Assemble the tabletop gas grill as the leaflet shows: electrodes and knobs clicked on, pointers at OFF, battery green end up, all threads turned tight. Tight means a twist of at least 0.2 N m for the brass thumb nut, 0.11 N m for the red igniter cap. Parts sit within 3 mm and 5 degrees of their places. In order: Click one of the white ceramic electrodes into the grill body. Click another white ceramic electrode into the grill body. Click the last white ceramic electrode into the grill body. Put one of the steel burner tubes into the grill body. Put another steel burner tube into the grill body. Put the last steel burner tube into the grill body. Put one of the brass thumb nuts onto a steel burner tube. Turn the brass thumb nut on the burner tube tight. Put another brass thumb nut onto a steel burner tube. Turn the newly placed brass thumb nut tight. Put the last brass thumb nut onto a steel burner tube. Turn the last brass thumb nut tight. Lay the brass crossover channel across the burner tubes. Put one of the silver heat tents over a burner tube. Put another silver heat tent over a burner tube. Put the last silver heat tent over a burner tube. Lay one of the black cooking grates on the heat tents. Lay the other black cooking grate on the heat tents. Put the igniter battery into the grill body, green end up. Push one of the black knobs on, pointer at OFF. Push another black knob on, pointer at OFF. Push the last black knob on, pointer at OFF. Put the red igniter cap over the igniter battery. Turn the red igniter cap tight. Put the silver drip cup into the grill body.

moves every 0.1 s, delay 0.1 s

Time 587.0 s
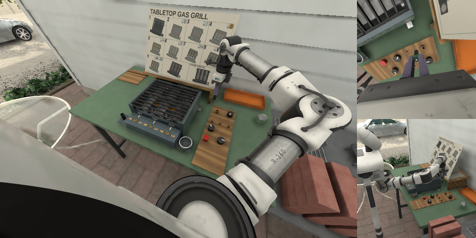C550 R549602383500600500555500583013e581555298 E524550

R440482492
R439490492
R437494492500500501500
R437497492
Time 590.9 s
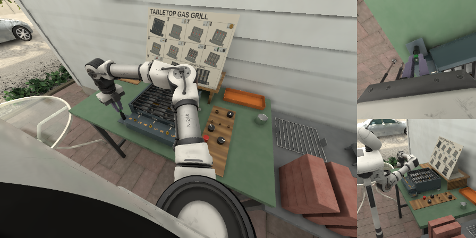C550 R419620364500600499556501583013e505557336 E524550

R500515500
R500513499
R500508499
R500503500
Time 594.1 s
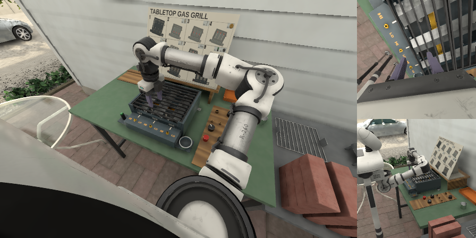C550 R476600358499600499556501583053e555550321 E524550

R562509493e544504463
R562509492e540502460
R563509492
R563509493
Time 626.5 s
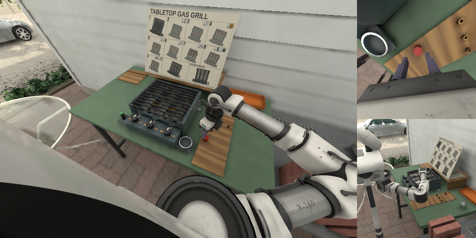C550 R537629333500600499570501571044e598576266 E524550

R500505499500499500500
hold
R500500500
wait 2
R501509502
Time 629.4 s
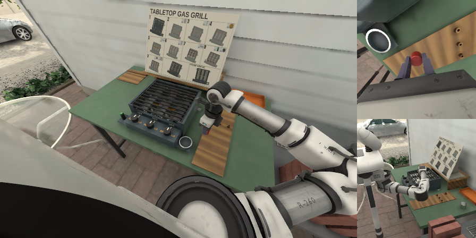C550 R534621335500600500558500581029e597572269 E524550

R461456511499456500500e482466538
R453466513500453500500e478475544
R449476514500453500500e474476545
R445485515500453500500e470483548
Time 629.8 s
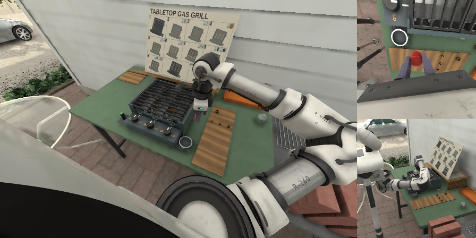C550 R519602339500600500502500600029e590559284 E524550

R443492515500452500500
R443497516500452500500
R443500516500453501500
R442501515500453501500e457502543
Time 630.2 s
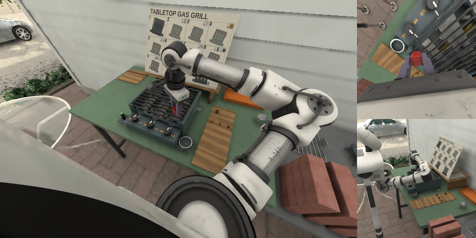C550 R495598344500600500437501578029e575555305 E524550

R442500515500453500500e454491536
R443499516501453500500e451493533
R443500516501453500500
R443501516500452501500
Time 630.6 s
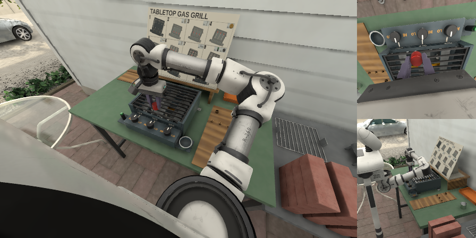C550 R471597351500600499402501521029e555554322 E524550

R443502515500452501500
R443504515500453500500
R443508515501454500500
R443515516501457501500
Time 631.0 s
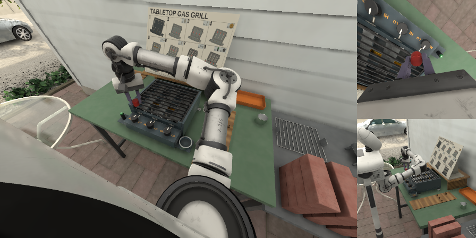C550 R447598357500600499411499454029e532558333 E524550

R446522515501461501500
R455532513500471500500
R467538510501481500500
R482536506501490501500
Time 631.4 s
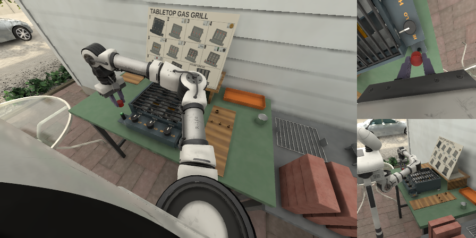C550 R424607362500600499449499414029e510563337 E524550

R493527503501496501500
R499514501
R500505500500500500500
hold
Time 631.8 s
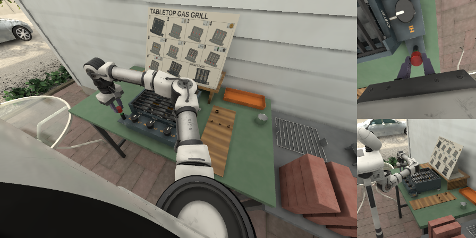C550 R419618363500600500457499410029e506569338 E524550

hold
hold
R501507501
R501514501
R501515501
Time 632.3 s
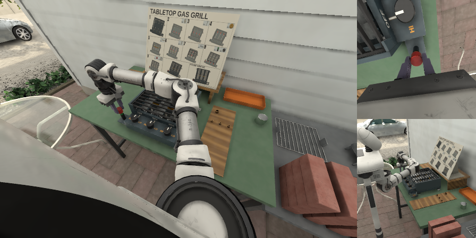C550 R419621364500600499457499410029e506570338 E524550

R500511501
R500508500
R500507500
hold
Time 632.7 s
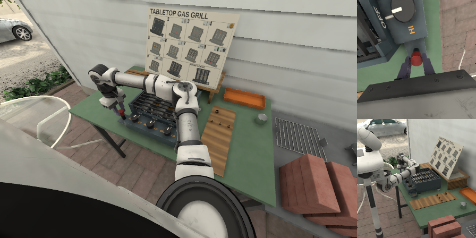C550 R420625364500600499457499410029e506572338 E524550

R500504500
hold
hold
R500503501
hold
R499502501
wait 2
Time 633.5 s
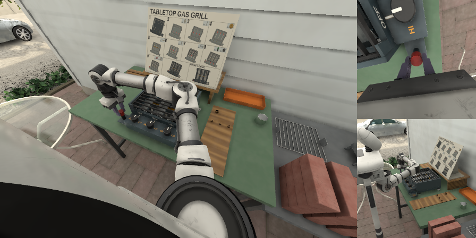C550 R419625364500600499457499410029e506572338 E524550

hold
R500503500
R500506501500502500500
R501506501500514500500
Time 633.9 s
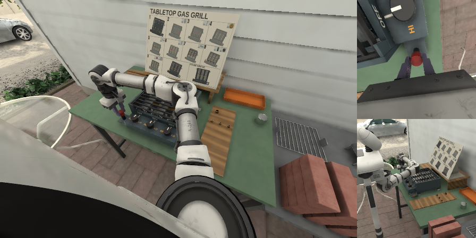C550 R419626364500600499457499410029e506573338 E524550

R500504501500529500500
R500504501500544500500
R500504500500555500500
R500504500500561500500
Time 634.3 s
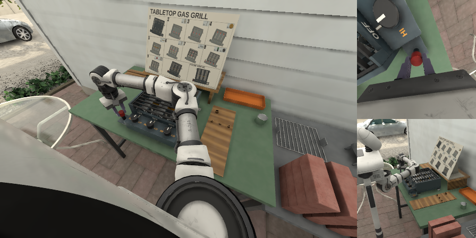C550 R419626364500600499427499432029e506573338 E524550

R500504501500562500500
R500504501500562500500e500501500
R500504501500562500500e501502500
R500504500500562500500e501500500
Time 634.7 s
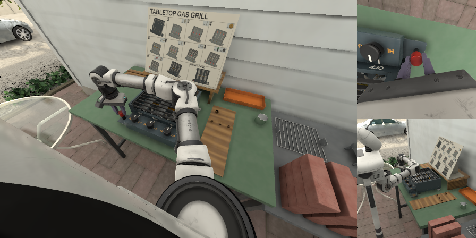C550 R419626364500600499401500512029e506572338 E524550

R500504500500562500500
R500504501500562500500
R500504501500562500500
R500504501500562500500
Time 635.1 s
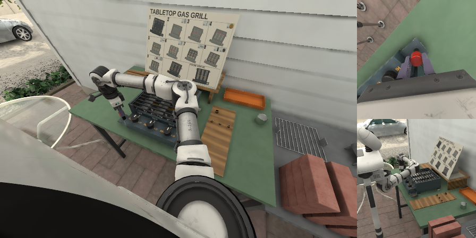C550 R419627364500600499446500584029e506571338 E524550

R500504501500562500500
R500504501500563500500e501502500
R500504501500563500500
R500504501500562500500
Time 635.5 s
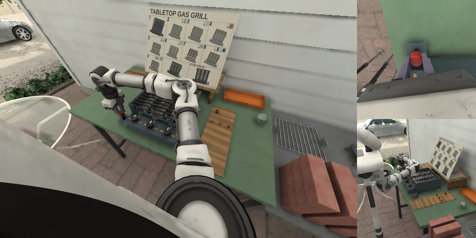C550 R419627364500600499532501595029e506570338 E524550

R500504501500562500500
R500504501500562500500
R500504501500562500500
R500504501500562500500
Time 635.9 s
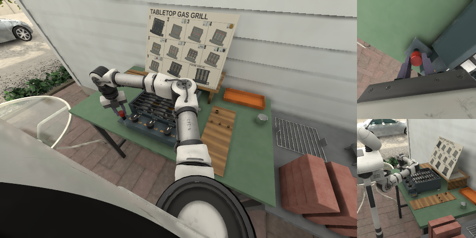C550 R419627364500600499594500535029e506569338 E524550

R500504501500562500500
R500504501500562500500
R500504501500562500500
R500504501500562500500
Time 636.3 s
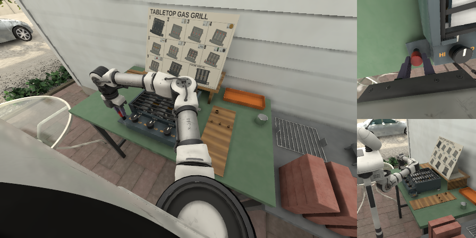C550 R419627364500600499587500450029e506567338 E524550

R500504501500561500500
R500504501500552500500
R500504501500540500500
R500504501500523500500
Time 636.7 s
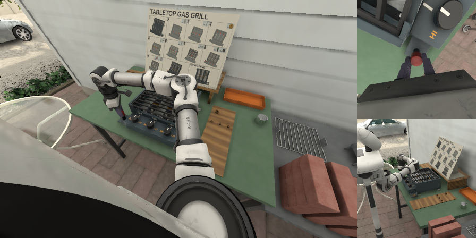C550 R419627364500600499521499402029e506565337 E524550

hold
hold
hold
R500503501500501500510
hold
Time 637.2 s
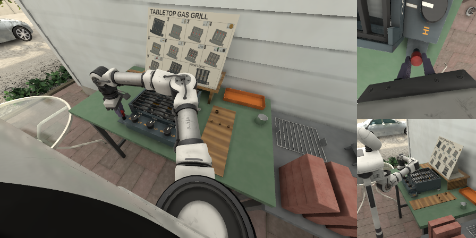C550 R419627364500600499501499400029e505564337 E524550

hold
hold
R500501500
hold
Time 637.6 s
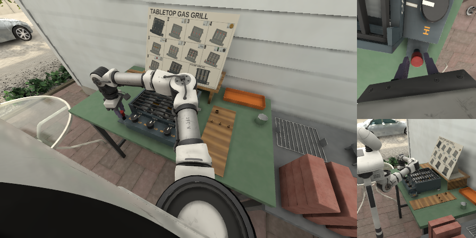C550 R419628364500600499501499400039e506564337 E524550

R500499499500491500500
R500498499500476500500e500505501
R500498499500461500500
R500499500500449500500
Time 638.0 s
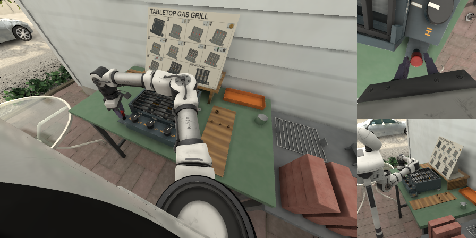C550 R419627364500600499516499401039e506565337 E524550

R500499500500441500500
R500500500500439500500
R500500500500439500500
R500500500500439500500
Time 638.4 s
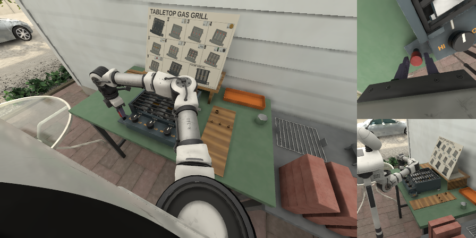C550 R419627364500600499582499443039e506567338 E524550

R500500500500438500500
R500500500500438500500
R500500500500439500500
R500500500500439500500
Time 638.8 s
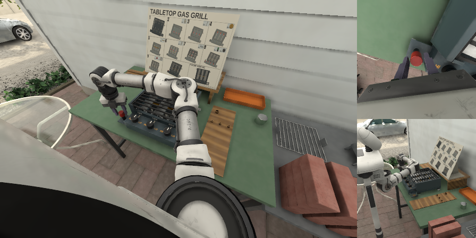C550 R419627364500600499596500528039e506569338 E524550

R500500500500439500500
R500500500500439500500e499508501
R500501500500439500500
R500501500500438500500
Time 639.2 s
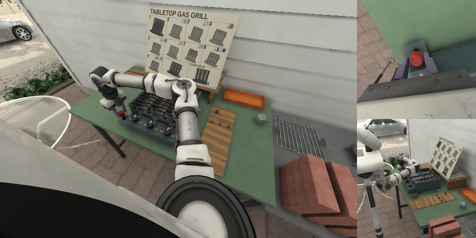C550 R419627364500600500540500592039e506570338 E524550

R500499500500443500500
R500500500499452500500
R500500500499467500462
R500500500500484500500
